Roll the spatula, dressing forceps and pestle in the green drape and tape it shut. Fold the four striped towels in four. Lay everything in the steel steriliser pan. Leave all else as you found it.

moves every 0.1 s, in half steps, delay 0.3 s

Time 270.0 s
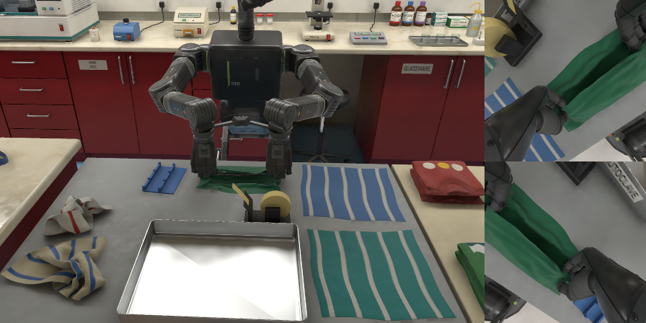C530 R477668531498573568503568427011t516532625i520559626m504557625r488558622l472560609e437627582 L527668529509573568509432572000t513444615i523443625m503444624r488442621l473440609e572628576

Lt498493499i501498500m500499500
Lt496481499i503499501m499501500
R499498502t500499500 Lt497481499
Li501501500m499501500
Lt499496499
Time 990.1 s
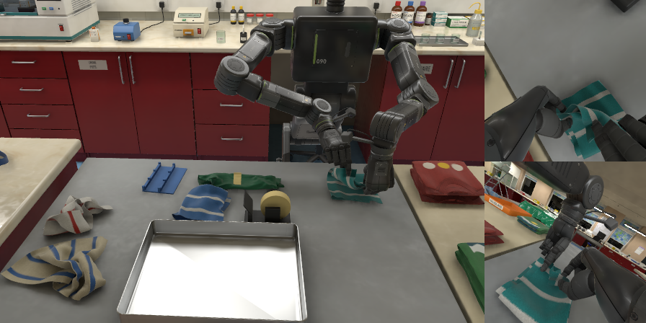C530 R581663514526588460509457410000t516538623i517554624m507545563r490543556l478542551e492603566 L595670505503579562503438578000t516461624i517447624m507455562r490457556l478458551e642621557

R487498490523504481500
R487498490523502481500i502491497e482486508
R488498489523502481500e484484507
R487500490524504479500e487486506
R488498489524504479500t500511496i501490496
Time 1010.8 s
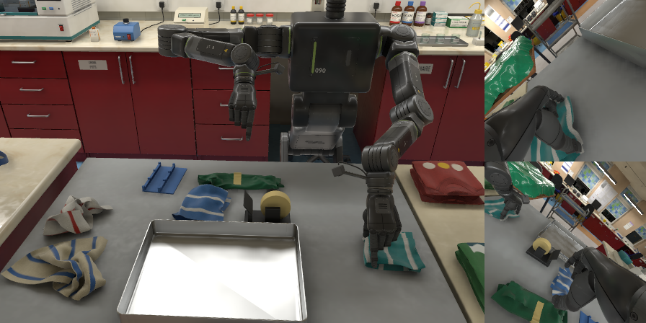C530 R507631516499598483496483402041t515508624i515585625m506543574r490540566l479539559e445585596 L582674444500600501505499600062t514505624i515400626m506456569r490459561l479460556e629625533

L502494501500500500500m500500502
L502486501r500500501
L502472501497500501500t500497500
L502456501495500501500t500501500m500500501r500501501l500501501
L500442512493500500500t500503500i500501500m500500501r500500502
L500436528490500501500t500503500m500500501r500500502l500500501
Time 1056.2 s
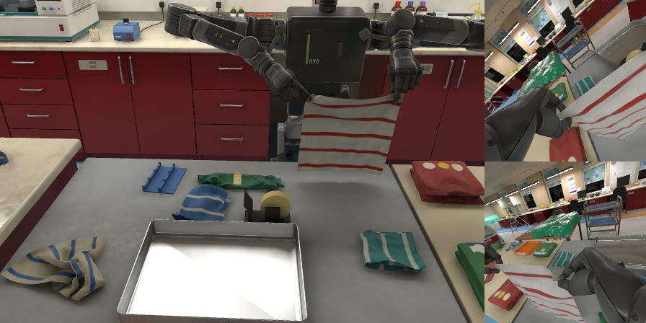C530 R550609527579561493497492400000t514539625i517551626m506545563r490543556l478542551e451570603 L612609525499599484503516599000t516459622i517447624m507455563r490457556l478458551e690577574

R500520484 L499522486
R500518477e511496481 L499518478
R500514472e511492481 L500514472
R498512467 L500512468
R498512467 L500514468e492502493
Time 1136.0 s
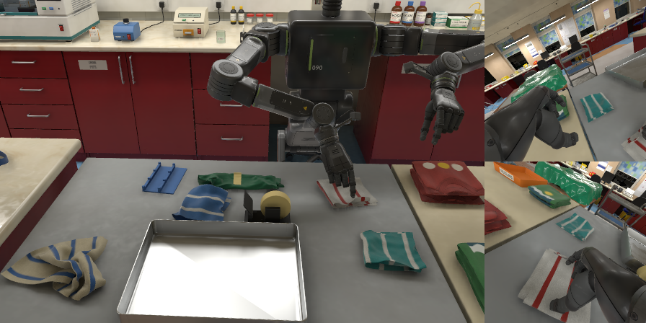C530 R581672509525597505518500402054t515500625i515594625m506544574r490541566l479539559e489601544 L627623493473591468503534594039t515490625i515416626m506457575r490460566l479461559e706584576

R499504502
R499504502
hold
hold
hold
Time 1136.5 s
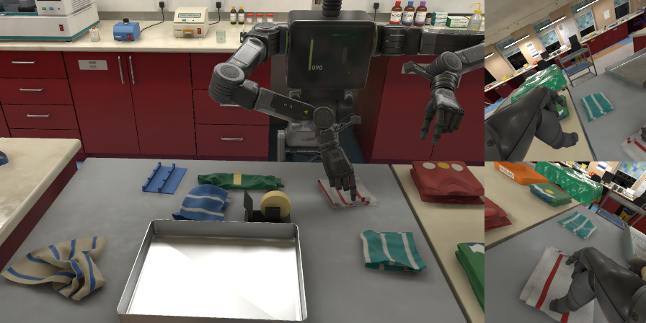C530 R582674509525597504518500402055t515499625i515594625m506544574r490541566l479539559e490604544 L627623493473591468503534594039t515490625i515416626m506457575r490460566l479461559e706584576

R497504501
R494504499500502500500t499501500
R489504496
R483506490501504503500t499502500
R477506484501506503500
R473508482501506503500
R470508480501506505500
R469510478501508505500
R470510476501508505500t498502500
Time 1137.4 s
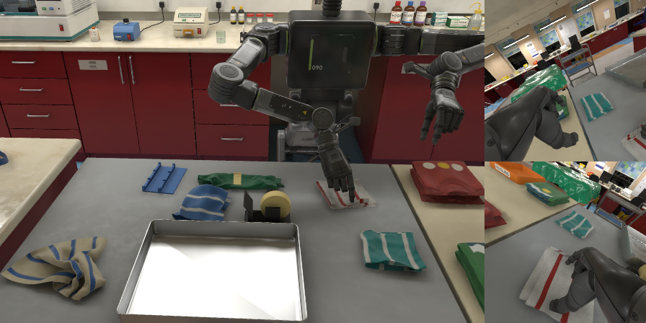C530 R580674507525597503516499401055t516499624i516594626m506544574r490541566l479539559e490604544 L627623493473591468503534594039t515490625i515416626m506457575r490460566l479461559e706584576

R470510476501508505500
R470510476501508505500
R468512475501508505500i498499500
R468510475501508505500
R469510473501508505500t497502500
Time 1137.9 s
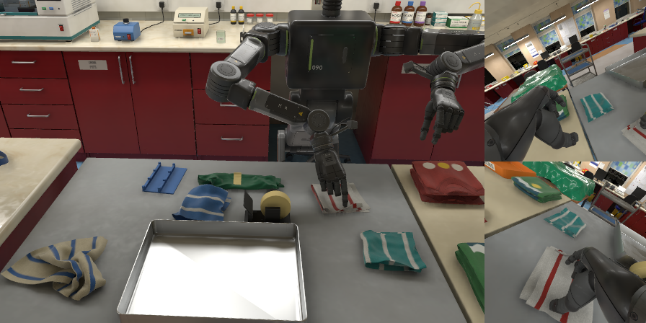C530 R574675501522597502511499401055t516499624i516595625m506544574r490541566l479539559e488603545 L627623494473591468503534594039t515490625i515416626m506457575r490460566l479461559e706584576

R469510473503510506500
R471510474503510506500
R472510472501508505500
R474510473502508504500
R477510473502508504500
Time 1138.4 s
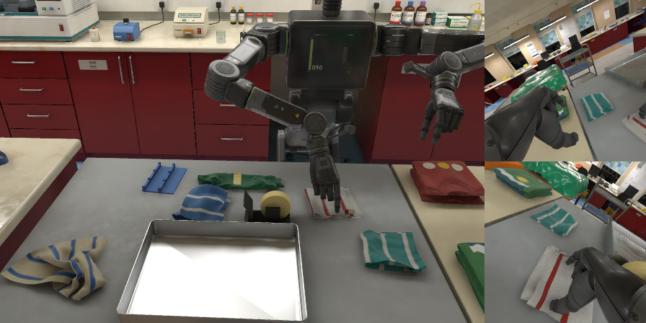C530 R568675494518598500504499400055t515499624i515594625m506544574r490541566l479539559e487602545 L627623494473591468503534594039t515490625i515416626m506457575r490460566l479461559e706584576

R482510471501508505500
R485510470501506505500
R486508469503504506500
R488508468t500503501
R489508466502502504500
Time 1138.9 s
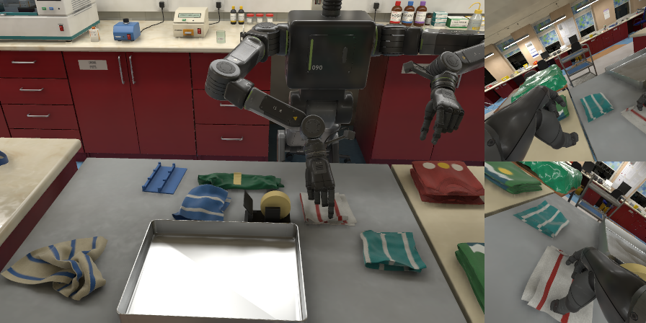C530 R564674488516599499499499400055t514499624i515594625m506544574r490541566l479539559e488601545 L627623494473591468503534594039t515490625i515416626m506457575r490460566l479461559e706584576

R491508467
R492508465502500504500
R492506465502500504500t501502500i501501499
R492506465501500505500
R492506465
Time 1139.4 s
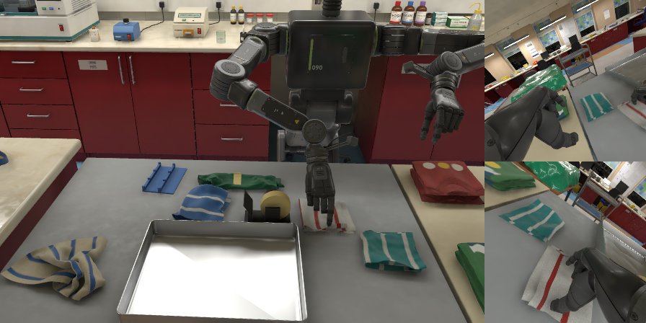C530 R562674479512599499497500400054t514500625i514593625m506544574r490541566l479539559e492601543 L627623493473591468503534594039t515490625i515416626m506457575r490460566l479461559e706584576

R494506466i500501500
R494506466
R494504466i500501501
R494506466
R496506467
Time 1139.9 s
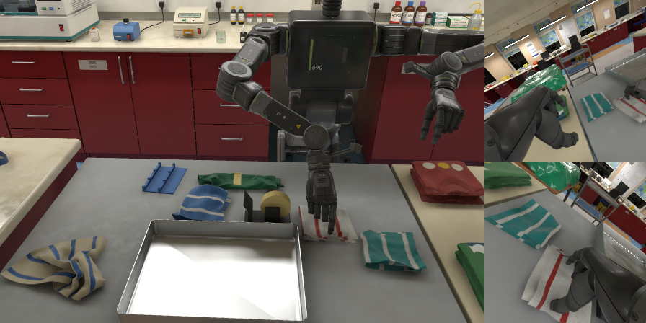C530 R561674470510600500497500400054t515500624i515594625m506544574r490541566l479539559e497602541 L627623493473591468503534594039t515490625i515416626m506457575r490460566l479461559e706584576

R496506467i501500500
R496506467
R494506471
R494506474t500501500
R496506479
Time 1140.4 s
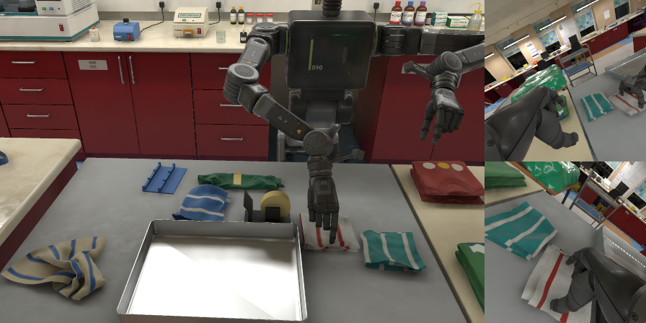C530 R560674462510600500497500400054t515500624i515594625m506544574r490541566l479539559e502603540 L627623493473591468503534594039t515490625i515416626m506457575r490460566l479461559e706584576

R496506486
R495506493
R497506498i499501500
hold
Rt500501501
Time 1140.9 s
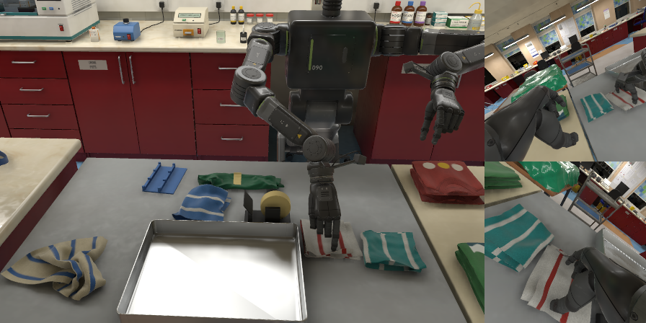C530 R560674456510600500497500400054t515500624i516594625m506544574r490541566l479539559e507604539 L627623493473591468503534594039t515490625i515416626m506457575r490460566l479461559e706584576

hold
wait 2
Rt500502500i500496501
R496504502t500507500i500490501m500500498r500500498l500501498
R496498502t501513501i501485501m500500497r500500497l501500497 L493498500
R496488502501500503500t501513501i501485501m500500497l501500497 L487498502503500499500
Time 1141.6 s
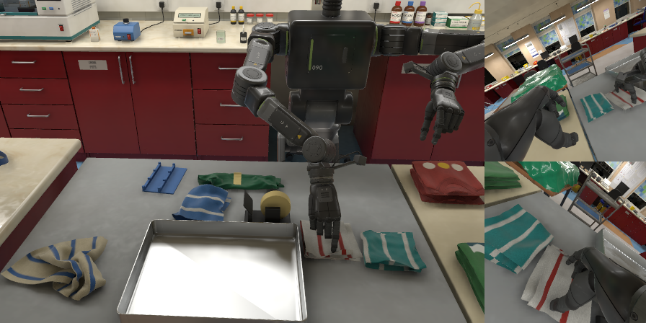C530 R560674455510600500497500400054t515500625i515595625m506544574r490541566l479539559e507604539 L627623493473591468503534594039t515490625i515416626m506457575r490460566l479461559e706584576

R497474505t500510500i501489500m500500497r500500497l501500497 L478498501t500495500i500505500m500500499r500499499
R497460505t500504499i500496499m500500497 L473498503503500499500t500501500i500500499m500500499
R496446507t500498499i500503499m500500499r500500499l500501500 L466500503505500499500t500501500i500499500m500499500
R492438509499502497500m500500503r500500502l500500503 L460500505507500500500t500501500i500498500m500500501
R490432513t499491500i499510500m500500505r500500504e470462504 L457500503507500500500r500500501
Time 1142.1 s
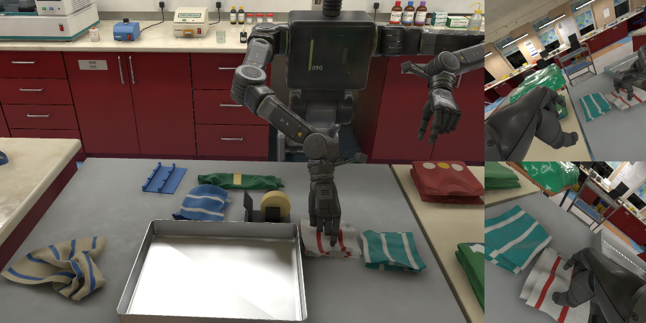C530 R560670455508600500497500400031t516514625i516578626m506544569r490540561l479539555e506602539 L624623493473591469503533594036t515488625i515419625m506457574r490459566l479461559e705584573

R489432519499500495500t499498500i499503500r500500504l500500504e464460507 L457500503505500499500i500501500e473486463
R488434525497500494500t500495500i500505500m500500502l500500502e457462510 L457502503505500499500t500496500i500505500m500500499r500501500
R485434530497500494500t500499500i500501500 L457500503505498499500t500499500i500501500
R483438534497500494500 L457502503507498500500
R481442537497500494500i500499500 L457502503507500500500i500499500
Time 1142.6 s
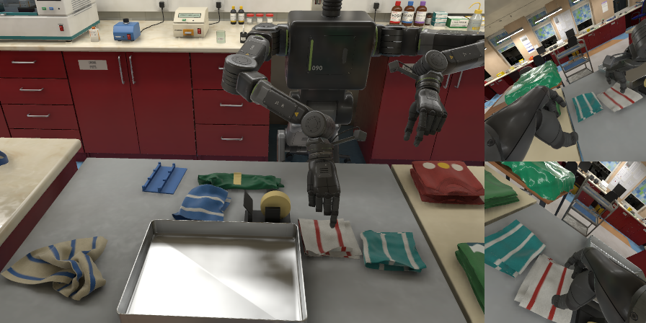C530 R558657458511599499497499400042t515508625i515586626m506544574r491540565l479539559e500595539 L615624494473593474503528596038t515489625i515417625m506457575r490459566l479461559e700582567

R480450539497498494500t500501500i500498500 L459502504507500500500
R480458539498498496500t500506500i500494500m500500498r500500498l500500498 L459502504507500500500m500500501
R478464538498500496500t500502500i500499500m500500501r499500500l500499500 L459502504
R475470539499500495500t500501500i500497500m500499500l500500501 L457504503504500500500e464488470
R472472541i500501500m500500501r500500501 L460504502504500500500e463488472
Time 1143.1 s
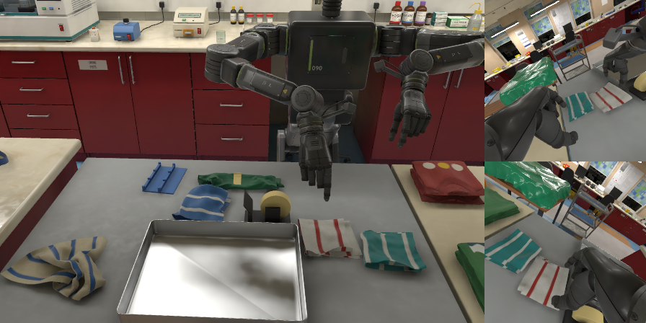C530 R554643466516599495497496400042t515507625i515586626m506544574r491540566l479539559e488588544 L605625494474594480503522598036t515488625i515418625m506456574r490460566l479461559e693580558

R470470545500500496500i500498500 L459502504507500500500e465492473
R468472548498500496500t500506499i500493499m500500498r500500498l500500498 L459504504507500500500t500496500i500505500m500500499r500499500e465500473
R465474549498500496500t500502500i500499500m500500501r500500501l501500500 L459504504504500500500t500499500i500501500e462498474
R462478550500498496500t500501500i500498500m500500501r500500501 L459504504504500500500t500496500i500504500
R459478550500498496500t500499500i500502500l500500501e451490545 L459504504505500499500t500501500i500498500
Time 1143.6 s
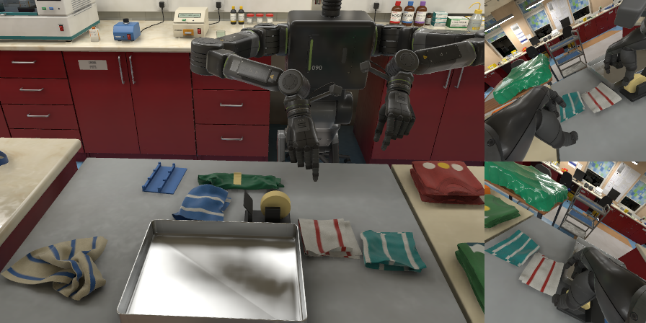C530 R547635477520598493496494400036t515511625i515580625m506544574r490540565l479539559e474584552 L593627495474595485503516599035t515488625i515420625m506456575r490460566l479461559e683578550

R456482556t500501500e447492552 L459504504507500500500t500501500
R455486557498500496500i500501500e450496554 L460504505t500501500i500498500m500500501
R461490551 L467504504504500500500
R466492543499500497500 L473502503504500500500
R476496534t500504500i500495500m500500499r500500499l500500499 L480502502
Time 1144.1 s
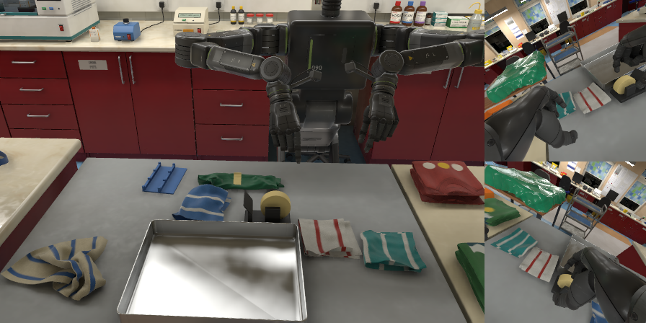C530 R538631488523597492497493400035t515512625i515580625m506544574r490540566l479539560e464583561 L584628495474596490503512599034t515487625i515420625m506456574r490459566l479461559e675578545

R483498525499500497500t500501500i500499500m500500499r499500500l501500500 L485502503
R491498516m500499500r499500500 L492500502502500501500
Rm500500501r500500501
Rr501500500
hold
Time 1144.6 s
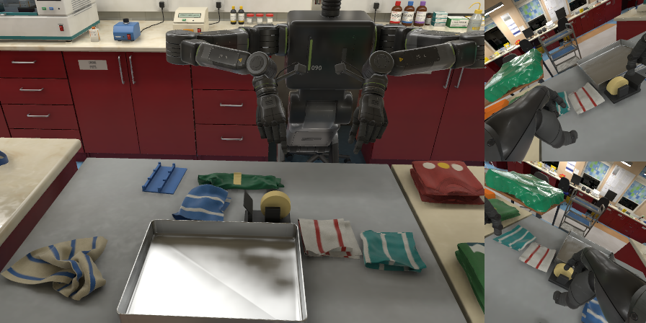C530 R531630497525596491496492400031t515515625i515578625m506544574r490540566l479539560e455584572 L578629496474596492503509600034t515487625i515420625m506456575r490459566l479461559e669578542

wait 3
R503496502 L506498501
hold
R504498500
R503498502
hold
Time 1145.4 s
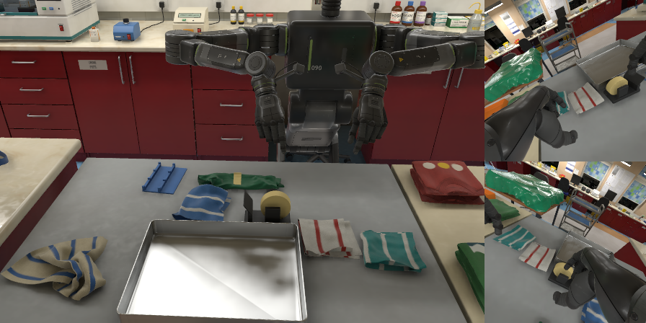C530 R530630497525596491496492400032t515514625i515579625m506544575r491540566l479539560e455584573 L578629495474596493503508600034t515487625i515420625m506456575r490459566l479461559e669578542

hold
B500499500
B501495500
B502489500
B504481500
B505474500
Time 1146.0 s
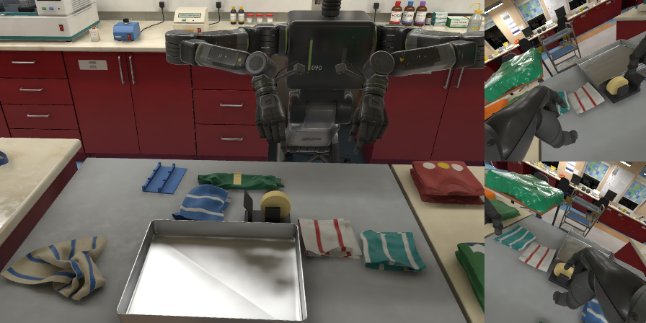C530 R531630497525596491496492400032t515514625i515579625m506544575r491540566l479539560e455584573 L578629495474596493503508600034t515487625i515420625m506456575r490459566l479461559e669578542

B506468500
B507463500
B508457500
B509451500
B509447500
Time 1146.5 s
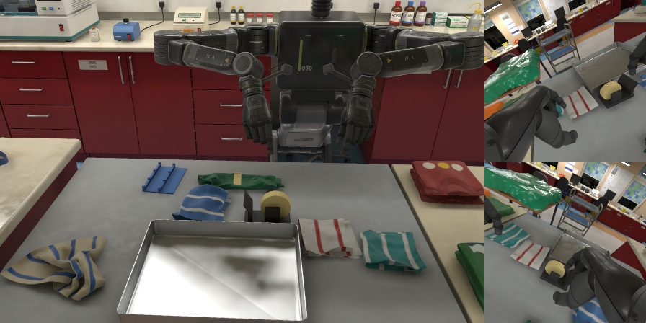C530 R520630495525596491496492400032t515514625i515579625m506544575r491540566l479539560e443584571 L567629493474596493503508600034t515487625i515420625m506456575r490459566l479461559e658578540

B510444500
B511441500
B512438501
B512435501
B512434500
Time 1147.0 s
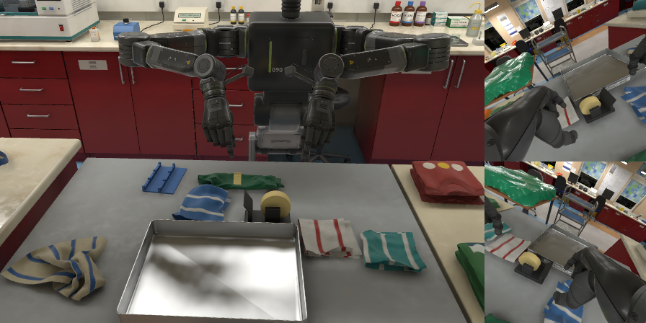C530 R493630491525596491496492400032t515514625i515579625m506544575r491540566l479539560e416584567 L540629489474596493503508600034t515487625i515420625m506456575r490459566l479461559e631578536

B512434500
B512435500
B512435500
B512437500
B511440500
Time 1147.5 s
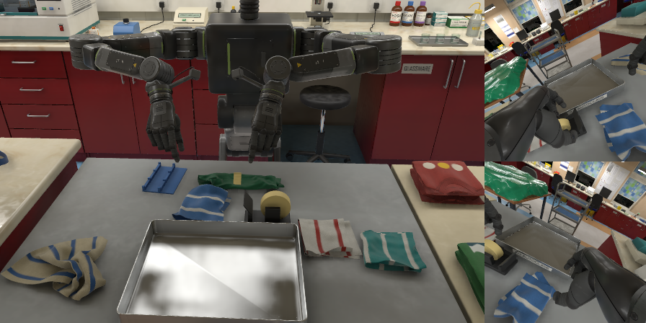C530 R457630485525596491496492400032t515514625i515579625m506544575r491540566l479539560e381584561 L505629484474596493502508600034t515487625i515420625m506456575r490459566l479461559e596578530

B511443500
B510447500
B509452500
B508456500
B507462500
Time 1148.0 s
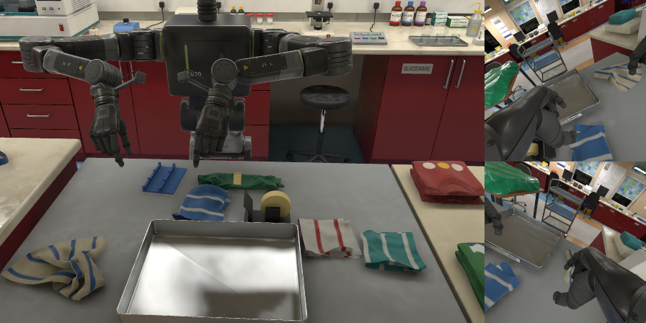C530 R421630480525596491496492400032t515514625i515579625m506544575r491540566l479539560e342584554 L468629478474596493502508600034t515487625i515420625m506456575r490459566l479461559e557578524

B506467501
B504474501
B503481500
B502488500
B501494500
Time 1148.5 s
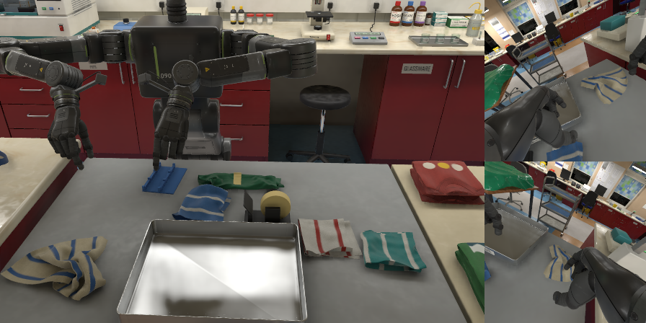C530 R401630476525596491497492400032t515514625i515579625m506544575r491540566l479539560e325584552 L449629475474596493502508600034t515487625i515420625m506456575r490459566l479461559e540578522

hold
hold
hold
hold
R495498504 L494500499t500499500i500501500
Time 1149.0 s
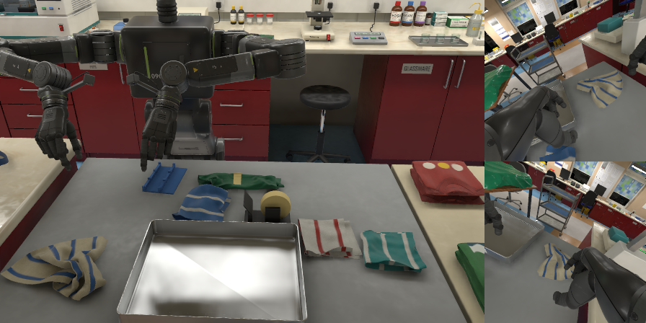C530 R395630476525596491497492400032t515514625i515579625m506544575r491540566l479539560e319584551 L443629474474596493502508600034t515487625i515420625m506456575r490459566l479461559e534578521

R493496508500498500500 L488504493501498498500
R490494513498494499500 L480508486t500495500i500505500m500500499
R486494517498494499500 L473510482500496496500t500498500i500502500
R479494520498492499500 L466516478500496496500t500496500i500503500
R477494524499492497500t500501500 L458520476501496494500t500500499i500501500
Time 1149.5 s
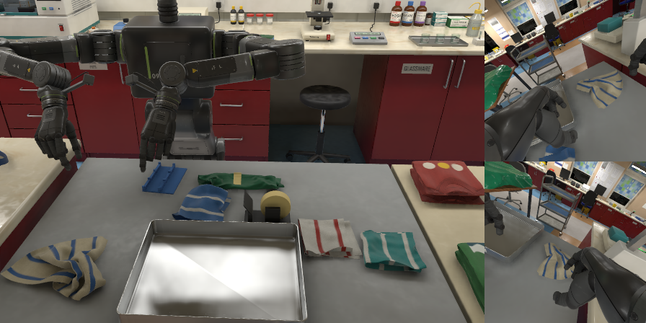C530 R394630476525596491497492400032t515514625i515579625m506544575r491540566l479539560e318584552 L442630473474596493502508600033t515486625i515420625m506456575r490459566l479461559e532578520

R476494525498490496500 L458524473501496494500t500495499i500505499
R475494527499490497500 L459524474501494494500t499500500i500501500m500500501
R473494526498490499500 L461526475501494494500t500496500i500504500m500500499e439508486
R475494527498490499500i500499500 L463528476503496495500t500500501i500500501m500500501e438510487
R475496527498492499500 L465530477502496497500t500496500i500504500m500500499e441516489
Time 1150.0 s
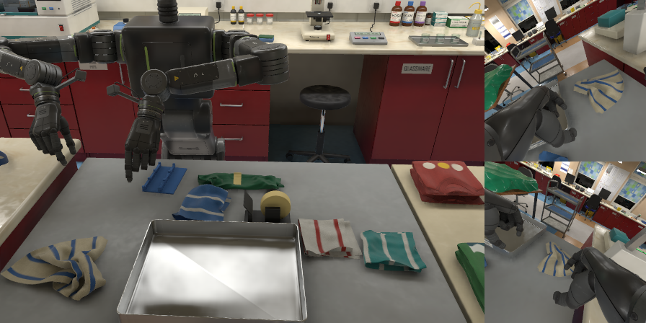C530 R389629481528596492504490401032t515515625i515579625m506544575r491540566l479539560e313585562 L432635467479598494499506600025t515481624i515426625m506456574r490459566l479461559e517581515

R476496525499492497500 L465532477502496497500t500499500i500501500m500500501e447520492
R478498526499490497500 L465534477500496496500t500500499i500500499e441520494
R478496526498490496500t500501500i500499500 L466536476501496494500t500501500i500499500
R475498527497490498500 L466538478503494495500
R475498527498490499500 L466540478503494495500t500499500i500501500
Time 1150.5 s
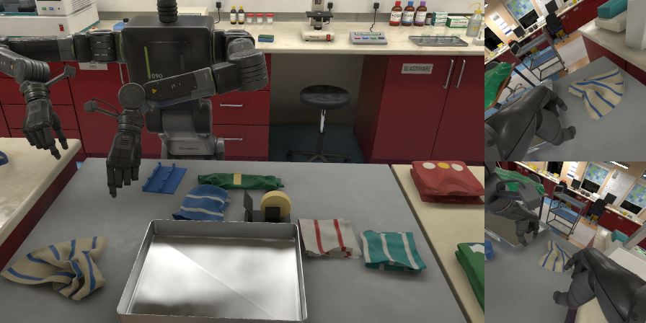C530 R383628487530595493511489401031t515515625i515579625m506544575r491540566l479539560e309586570 L424642461483599495495504600021t515478624i515428625m506457574r490459566l479461559e506584512

R478498526498490499500 L468542479502496497500t500496500i500504500m500500499
R478496526499490497500t500502500i500498500 L472544481502496497500t500498500i500502500m500499500
R478498526499492497500t500501500i500499500 L477546484502496497500t500497500i500503500m500500499e451550509
R477498528498490499500i500499500 L480546486502496497500t500501500i499500500m500500501e452558512
R478500526497490498500t500501500 L484548488502496497500t500501500e459560516
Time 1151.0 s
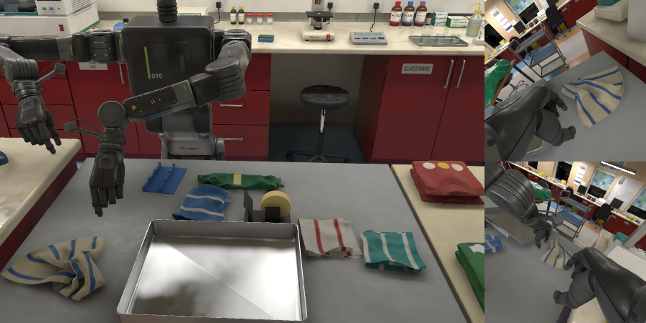C530 R376628493532595493519487403030t515515625i515578625m506544575r491540566l479539560e306588581 L415652455488599497492502600021t515478624i515428625m506457574r490459566l479461559e491590512

R478500526497490498500i500499500 L486548492t500501500i500499500e463554516
R482504524497492498500 L491546495e473550515
R485502522497492501500 L495538497e483544513
R490502517497494501500 L499528497e487532511
R493500512 L500520500e489518507
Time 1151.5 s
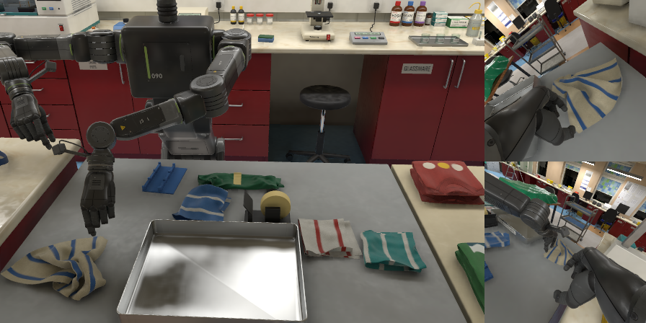C530 R370629499534594494527484405028t515517625i515577625m506544575r491540566l479539560e305589591 L410665452491600500489499599019t515477624i515429625m506457575r490459566l479461559e480603515

L500510500
hold
hold
R503498502500498500500
hold
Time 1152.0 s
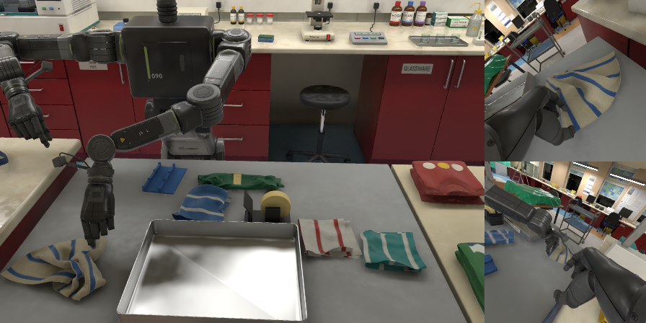C530 R367629502535594494531482406028t515517625i515576626m506544575r491540566l479539560e305590596 L409672451491600500489499599020t515477624i515429625m506457575r490459566l479461559e478610517

hold
hold
L503502502
L503506502
L505510503
L505508503497500501500
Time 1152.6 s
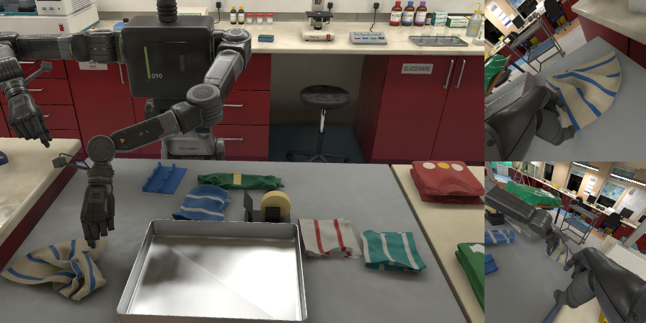C530 R367629503535594494531482407028t515517625i515576626m506544575r491540566l479539560e305590596 L409672451491600499489500599020t515477624i515429625m506457575r490459566l479461559e478610517

hold
L502500501
L502498501
hold
hold
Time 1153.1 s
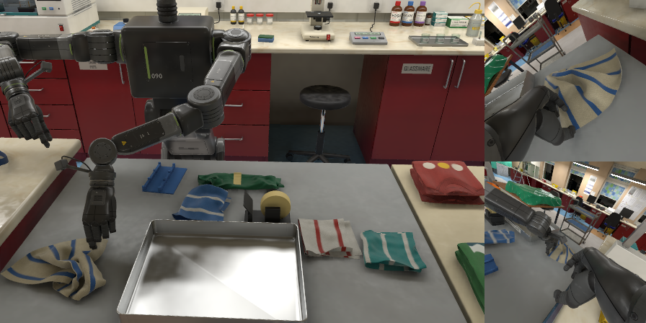C530 R367629503535594494531483407028t515517625i515576626m506544575r491540566l479539560e305590596 L409674451491600498489501599020t515477624i515429625m506457575r490459566l479461559e478611517

L502500501
hold
L502502501
L502502501
hold
L501504503
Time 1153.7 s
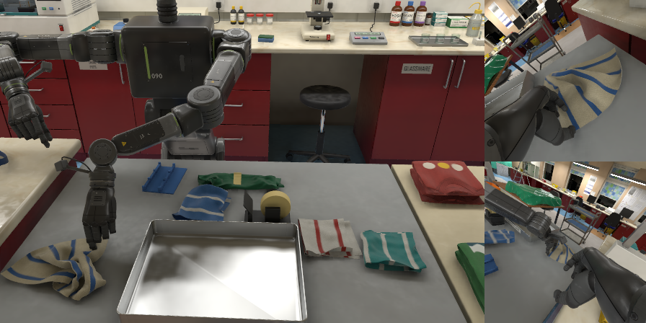C530 R367629503535594494531482407028t515517625i515576626m506544575r491540566l479539560e305590596 L409675451491600498489501599020t515477624i515429625m506457575r490459566l479461559e478611517

R502498501
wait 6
Lt501500501
hold
hold
hold
hold
L503506502503500499500
hold
L503504499
Lt501499500i500503500
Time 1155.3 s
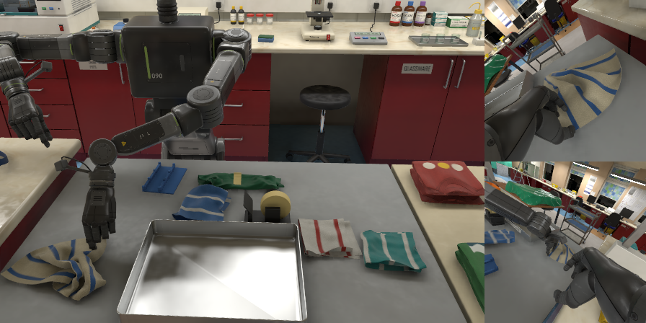C530 R367629503535594494531482407028t515517625i515576626m506544575r491540566l479539560e305590596 L409675451491600499489500599019t515476625i515429625m506457575r490459566l479461559e477612518

Lt500494499i500504500m500500499
Lt501489497i501509498m500500497r500500498l500500498
Lt501486497i501511498r500500497
L502504504502500501500m500500497l500500497
Lt500492498i500507498m500500497r500500497
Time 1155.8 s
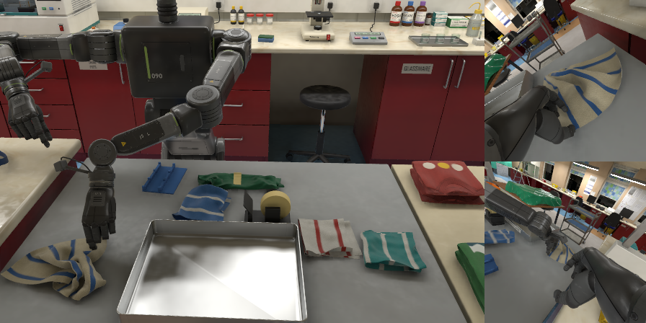C530 R367629503535594494531482407028t515517625i515576626m506544575r491540566l479539560e305590596 L409675451491600500489499599015t515474624i515432625m506457574r490459566l479461559e477611518

Lt500497500i500502500m500500497r500500497l501499498
L502502501t500501501i500499501m500500497r500500497l501499498
L502502501t500503501i500497501m500500497r500500497l500500498
R502498501 L501504503t499502501r499499498l500500498
Lt499503501i499496501r499499500l500500499
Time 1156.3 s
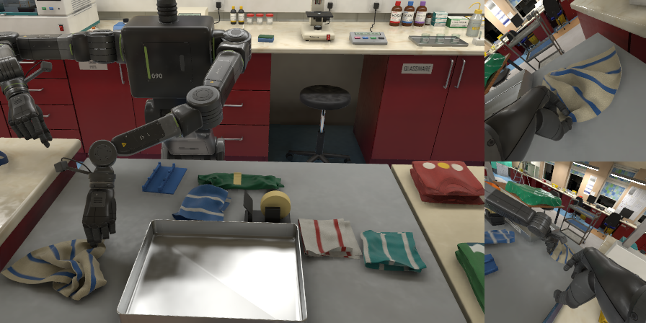C530 R367629503535594494531482407028t515517625i515576626m506544575r491540566l479539560e305590596 L409675451491600500489499599000t516461622i516442623m507456569r490460561l479460555e477612518

Lm500500501r500499501l500500501
L502504501500500500500t499504502m500500502r500500502
Lt499505502i499496502l500500502
Lt499506502m500499504r500500503
Lt499507501i499497501m499499504r500500504l500500502
Lt500504501i500498501m499500505r500501505l501501504
Lt500504501m500500502r500500502l500500502
